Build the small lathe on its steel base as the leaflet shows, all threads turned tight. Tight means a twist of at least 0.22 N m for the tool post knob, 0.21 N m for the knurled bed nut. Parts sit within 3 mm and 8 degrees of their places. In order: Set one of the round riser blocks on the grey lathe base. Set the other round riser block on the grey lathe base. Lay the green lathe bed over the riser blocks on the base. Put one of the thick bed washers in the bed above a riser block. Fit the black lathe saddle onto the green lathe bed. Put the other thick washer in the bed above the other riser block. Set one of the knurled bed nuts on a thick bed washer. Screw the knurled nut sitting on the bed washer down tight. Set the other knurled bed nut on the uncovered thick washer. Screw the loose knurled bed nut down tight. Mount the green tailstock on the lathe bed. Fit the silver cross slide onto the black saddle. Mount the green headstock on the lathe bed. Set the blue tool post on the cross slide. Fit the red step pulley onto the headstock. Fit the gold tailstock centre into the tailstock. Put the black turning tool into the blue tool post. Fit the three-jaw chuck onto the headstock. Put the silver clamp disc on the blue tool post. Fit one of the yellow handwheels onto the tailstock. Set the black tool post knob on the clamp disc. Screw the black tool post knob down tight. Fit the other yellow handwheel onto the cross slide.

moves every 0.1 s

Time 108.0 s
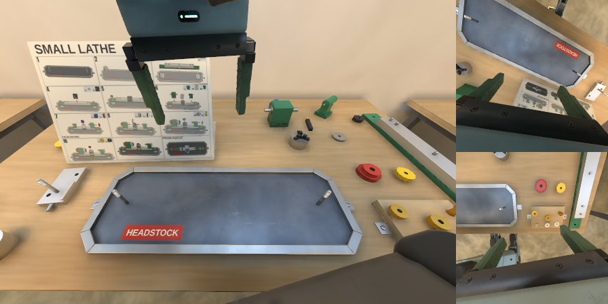C546 R586517288500600500598500521110e627481226 L489528305499600500402499478110e422491273 E487546

hold
R500497500 L500497500e501504504
R500491499e506498505 L500491499e501508509
R500483499e509494508 L500483499e502506511
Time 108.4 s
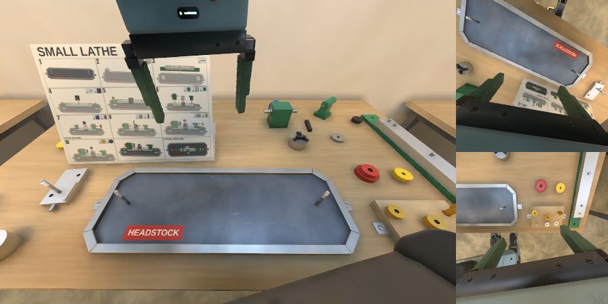C546 R585516288500600500598500521110e628483227 L489528305499600500402499478110e422495275 E487546

R501477500501500500500e507487507 L500476500e505501509
R500472499e503482504 L500471500501500500500e507496507
R500475499e502482503 L499476500e506493505
R500478500e502482503 L499479500e505492503
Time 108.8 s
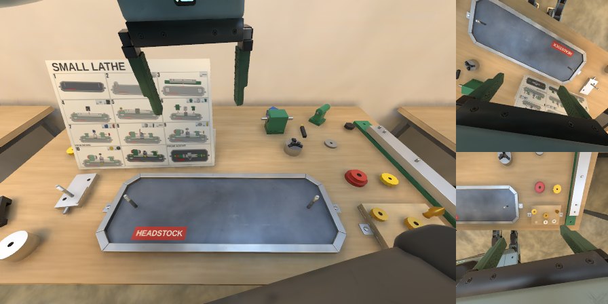C546 R585514290500600501598500521110e629484231 L489526307499600501402500478110e424502280 E487546

R500480501e502482503 L500480500e505491503
R500481501e502481502 L501480500e505489502
R500482500e502481502 L500482501e503486500
R500486501e503482503 L500487501499500500500e501485498
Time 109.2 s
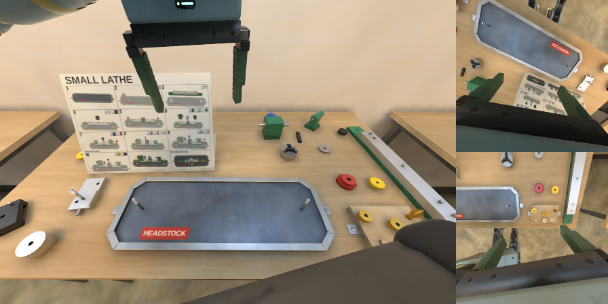C546 R584516293500600501598500521110e630486235 L488527311500600501402500478110e425507283 E487546

R499494501499500500500e503490505 Le499491499
L500500501
R500501501
hold
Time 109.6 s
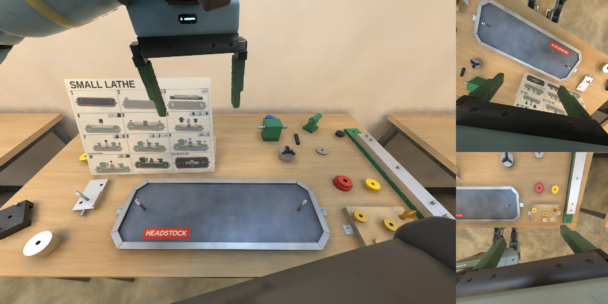C546 R584518295500600499598500521110e630487237 L488529312499600499402499478110e425508284 E487546

hold
L492504497500502500500e490497497
L483509494499505501500e479495493
L470515491499508502500e467494488
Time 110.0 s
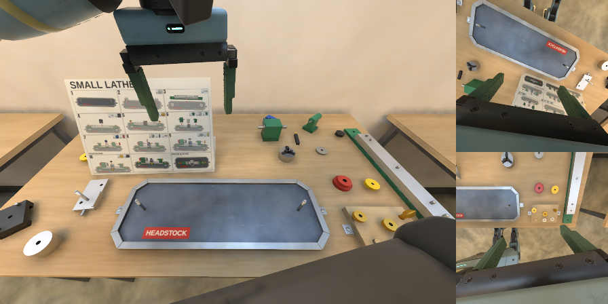C546 R584518295500600500598500521110e630487237 L483532310498600499401498483110e421507283 E487546

L461521487498512502500e458492482
L456524485497513502500e454490476
L456524485497513502500e457491474
L456524485497513502500e460496474
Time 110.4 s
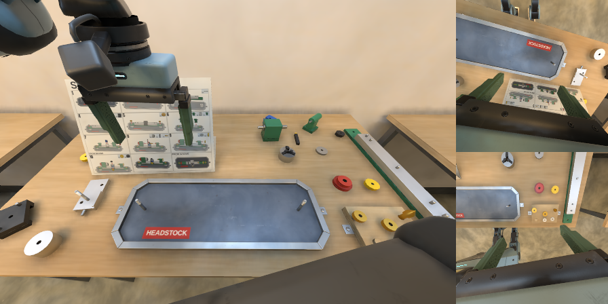C546 R584518295500600500598500521110e630487238 L465543304495600496400495502110e402504274 E487546

L456524485497514502500e461502474
L455525485497514502500e465511478
L455525485497513502500e465519479
L455525485497513502500e466520477
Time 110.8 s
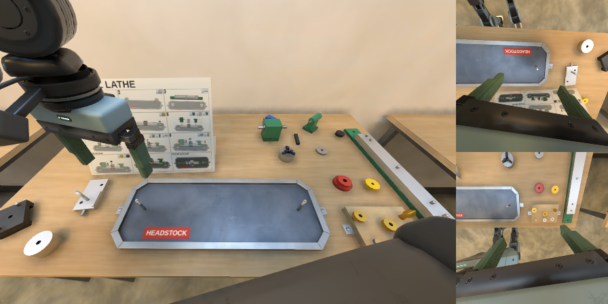C546 R584518295500600500598500521110e630487237 L446553297492599493403494523110e386508264 E487546

L455524485496513502500e468520475
L455524485496513502500e469520472
L455525485496513502500
L455524485496513501500
